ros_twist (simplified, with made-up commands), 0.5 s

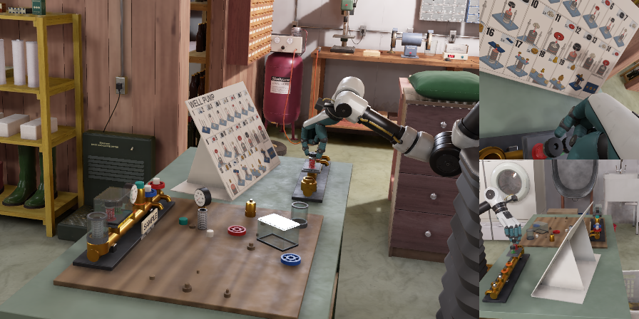R 501 -403 1003, -1 0 -100, 79 -62 -1, 16, tips 15 25 124, 15 69 125, 7 43 73, -10 40 64, -22 39 57. Base. Camera 418 1358 1482, 16 -95 -28, -98 -18 4

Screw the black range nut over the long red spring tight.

twist: {linear: {x: -0.002, y: 0.001, z: 0.001}, angular: {x: 0.00, y: 0.01, z: 1.95}}
gripper: {position: 0.016}
thumb: {thumb_x: 0.000, thumb_y: 0.000, thumb_z: 0.000}
index: {index_x: 0.000, index_y: 0.000, index_z: 0.000}
middle: {middle_x: -0.002, middle_y: 0.002, middle_z: 0.002}
ring: {ring_x: 0.000, ring_y: 0.000, ring_z: 0.002}
little: {little_x: 0.000, little_y: 0.000, little_z: 0.003}
cmd_vel: {linear: {x: 0.000, y: 0.000}, angular: {z: 0.000}}
